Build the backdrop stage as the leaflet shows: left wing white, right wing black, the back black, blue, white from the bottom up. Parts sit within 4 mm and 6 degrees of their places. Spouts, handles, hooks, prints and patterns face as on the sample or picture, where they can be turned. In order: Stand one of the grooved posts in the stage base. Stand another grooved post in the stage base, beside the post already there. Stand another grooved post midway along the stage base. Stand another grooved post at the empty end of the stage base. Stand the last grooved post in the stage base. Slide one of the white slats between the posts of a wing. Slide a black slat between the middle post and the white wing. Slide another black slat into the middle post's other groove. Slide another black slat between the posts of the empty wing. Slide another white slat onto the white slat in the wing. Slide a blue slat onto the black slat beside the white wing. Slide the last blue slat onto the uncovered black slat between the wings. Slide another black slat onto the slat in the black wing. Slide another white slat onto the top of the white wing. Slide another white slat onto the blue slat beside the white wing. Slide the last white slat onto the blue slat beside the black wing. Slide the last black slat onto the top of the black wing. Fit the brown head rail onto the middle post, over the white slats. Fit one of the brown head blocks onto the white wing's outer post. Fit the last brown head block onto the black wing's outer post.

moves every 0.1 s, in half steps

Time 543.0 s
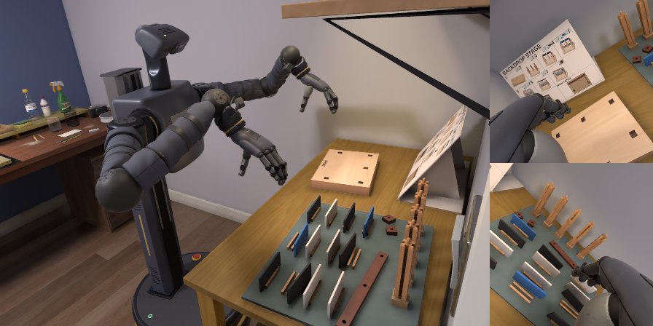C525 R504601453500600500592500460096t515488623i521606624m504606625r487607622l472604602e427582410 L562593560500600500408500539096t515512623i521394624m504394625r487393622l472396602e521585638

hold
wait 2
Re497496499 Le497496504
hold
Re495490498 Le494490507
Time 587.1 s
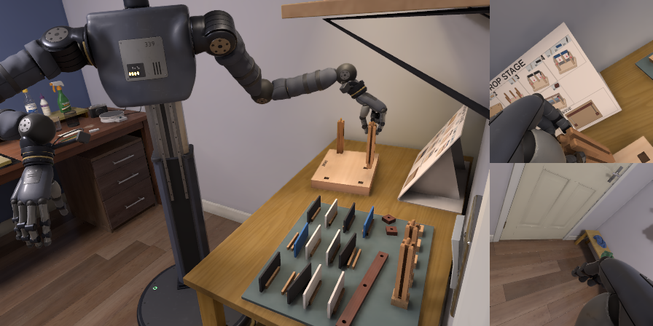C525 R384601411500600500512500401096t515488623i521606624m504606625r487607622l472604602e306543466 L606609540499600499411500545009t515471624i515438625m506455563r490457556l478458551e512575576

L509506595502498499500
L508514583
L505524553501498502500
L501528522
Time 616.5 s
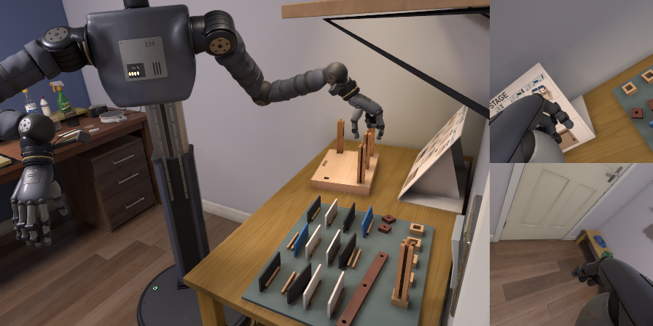C525 R384601411500600500512500401096t515488623i521606624m504606625r487607622l472604602e306543466 L591602506503600499411503546033t515487624i515420626m506457574r490459563l479460558e512576573

L486504390501506502500r500500502
L486506390r500500502
L486506390500504500500r500500502e545508439
L486506390500506500500r500501501
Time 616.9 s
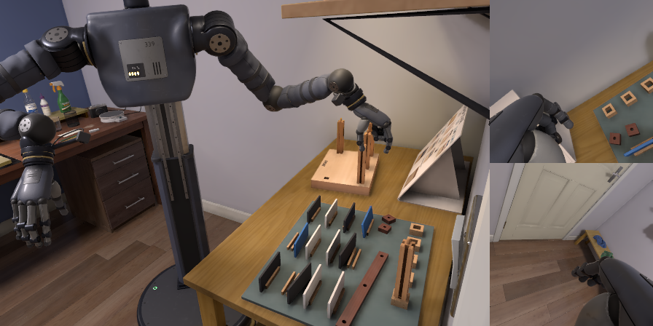C525 R384601411500600500512500401096t515488623i521606624m504606625r487607622l472604602e306543466 L588603482502600500413502549033t515487624i515420626m506457574r490459566l479461559e522579560

L484506390498506501500r500501501
L483506389498506501500
L485506388500506500500
L486506390500506500500
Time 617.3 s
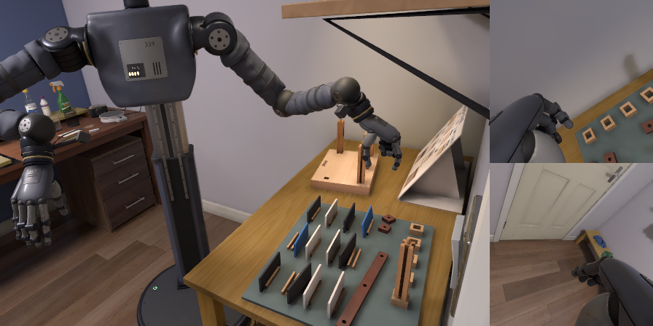C525 R384601411500600500512500401096t515488623i521606624m504606625r487607622l472604602e306543466 L585605458502600500415502552033t515487624i515420626m506457574r490460566l479460559e530580544

L486506390
L484506390499504503500
L484506390499504503500
L486508390500504500500
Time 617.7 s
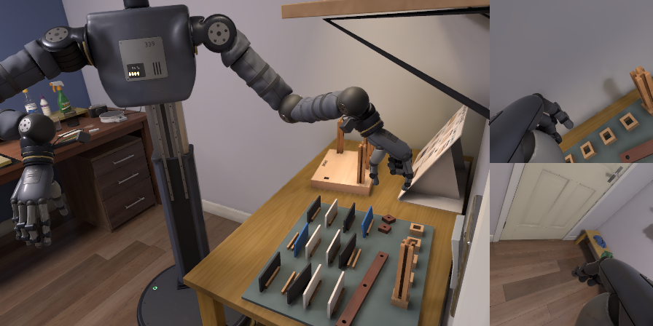C525 R384601411500600500512500401096t515488623i521606624m504606625r487607622l472604602e306543466 L582606434501600500416500555033t515487624i515420626m506457574r490460566l479460559e534579523

L486508390499504498500
L486506390498506501500
L484506390498506501500
L485510392498506501500
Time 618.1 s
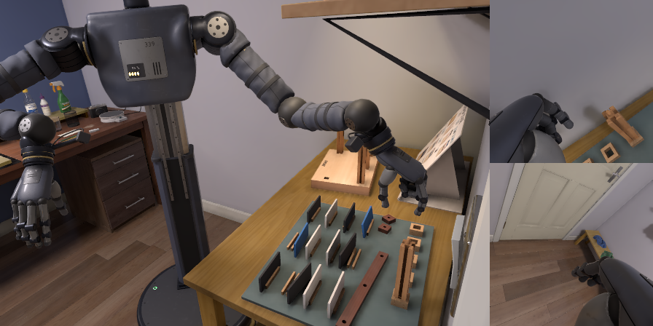C525 R384601411500600500512500401096t515488623i521606624m504606625r487607622l472604602e306543466 L579608410500600500418500558033t515487624i515420626m506457574r490460566l479460559e532575501

L486514400
L489520430500502500500
L492524460
L497518484
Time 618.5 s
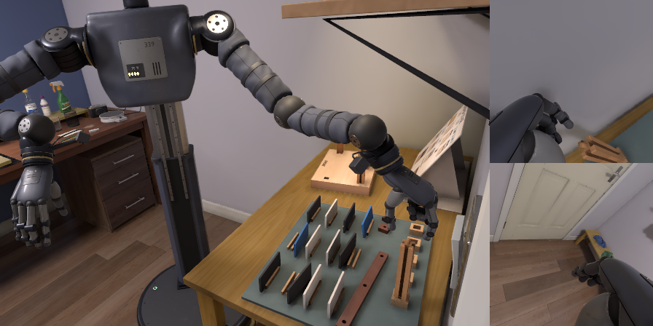C525 R384601411500600500512500401096t515488623i521606624m504606625r487607622l472604602e306543466 L577612396500600501419499559033t515487624i515420626m506457574r490460566l479460559e527570486

hold
hold
hold
L497516499t500496500i500504500
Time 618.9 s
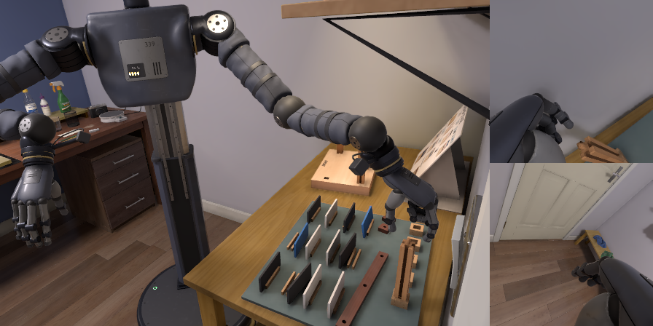C525 R384601411500600500512500401096t515488623i521606624m504606625r487607622l472604602e306543466 L577612396500600500419500559033t515486624i515420626m506457574r490460566l479460559e527570486

L497534499498502501500t500495500i500505500
L498548501t500495500i500505500
L501552502t500496500i500506500
L500542500t500496500i500506500
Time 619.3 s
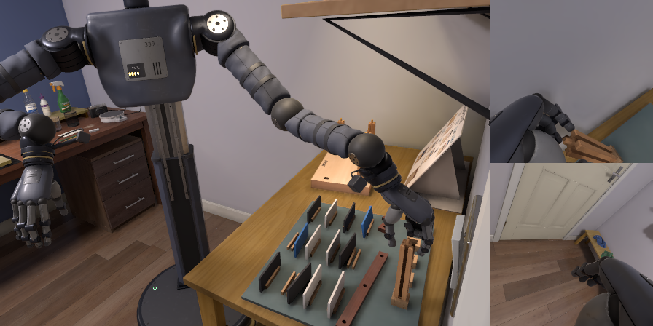C525 R384601411500600500512500401096t515488623i521606624m504606625r487607622l472604602e306543466 L577623396499600500420500560024t515481624i515427626m506457574r490460566l479460559e525572486

L500528500t500496500i500506500
L500514500t500496500i500506500
Lt500496500i500506500
Lt500495500i500506500
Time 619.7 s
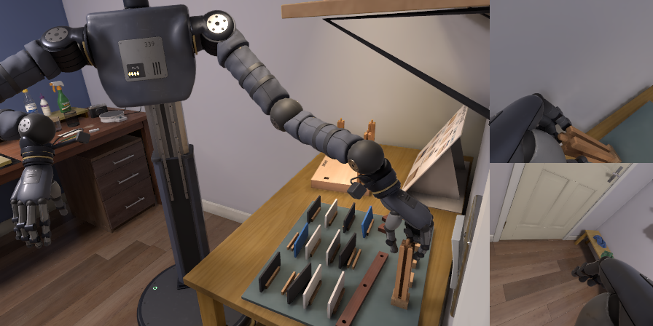C525 R384601411500600500512500401096t515488623i521606624m504606625r487607622l472604602e306543466 L577625396500600499420500560016t515476625i515434626m506457574r490460566l479460559e525572485

Lt499495500i500506500
Lt500495500i500501500
Lt500495500i500500499
L498498501t500496499i501507498
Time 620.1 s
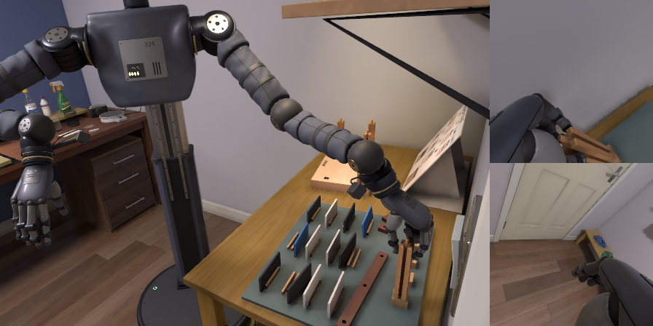C525 R384601411500600500512500401096t515488623i521606624m504606625r487607622l472604602e306543466 L577625396500600500420500560011t515472625i515435626m506457574r490460566l479460559e525572485

L500482500t501490497i502515496m500500498r500499498l500500498
L501462502t501483494i503522493m500500497r500500497
L501442511t502480493i504521492m500500497r500500497l501500497
L498436529t502479493i503519493m500500497r500500497
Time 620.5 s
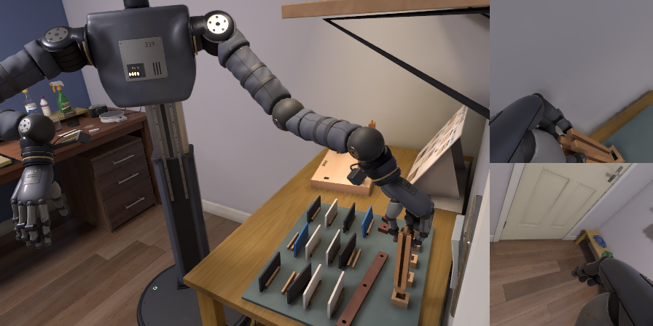C525 R384601411500600500512500401096t515488623i521606624m504606625r487607622l472604602e306543466 L576616398500600499420500560008t515471624i517439625m506456571r490460563l479460557e526572487

L496446562500498500500m500500497r500500497l501499498
L493466589500496500500t502481494m500500497r500500497l500500498e525528590
L493482607500496500500m500500497r500500497l500500498
L493490612500496500500
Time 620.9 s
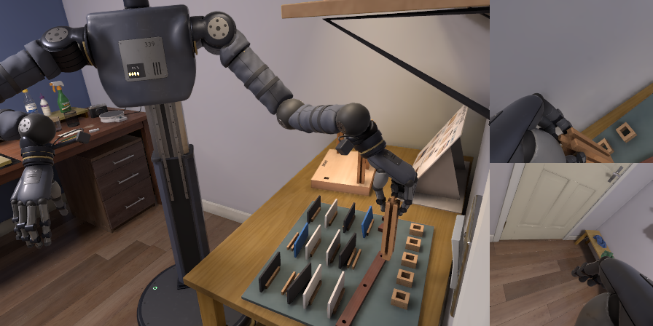C525 R384601411500600500512500401096t515488623i521606624m504606625r487607622l472604602e306543466 L575609417500600499418501558008t515471624i515439625m507456567r490460560l479460554e531578505

L493496612501496502500m500500497r500499497l500499498
L490496611503496501500
L490496611503496501500t502481494m500500497l500499498
L492498610501496502500m500499498r499499499
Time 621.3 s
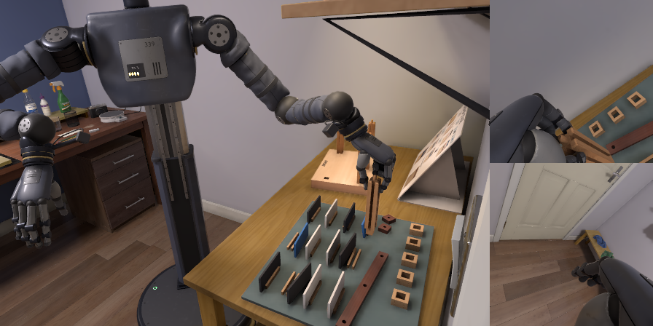C525 R384601411500600500512500401096t515488623i521606624m504606625r487607622l472604602e306543466 L573608441500600499417501555008t515471624i515439625m507456564r490459557l479459552e531581527

L493500612500496500500
L493500612500496500500
L493500612501496502500m500499499r500499499l500499499
L492500610503496501500
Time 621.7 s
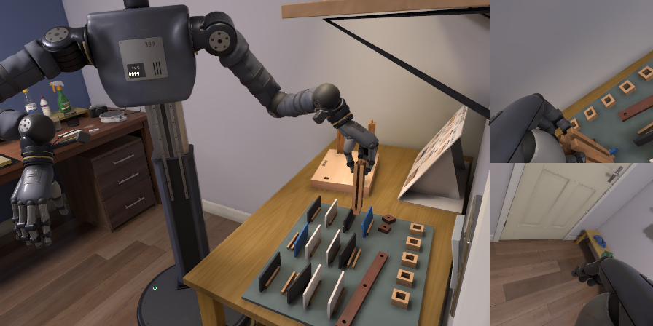C525 R384601411500600500512500401096t515488623i521606624m504606625r487607622l472604602e306543466 L571608465500600499415501553009t515471624i515439625m507455563r490458556l478458551e525582549

L492500610502496499500
L492500610500496500500e448482593
L493502612500494500500e443476591
L492502610
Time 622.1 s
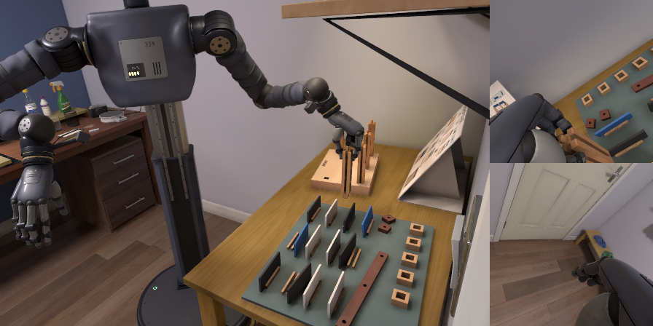C525 R384601411500600500512500401096t515488623i521606624m504606625r487607622l472604602e306543466 L570608489501600499413501550009t515471624i515439625m507454563r490458556l478458551e513578570

L490502611503496501500
L490502611503496501500
L492502610500496500500
L491502608500496500500
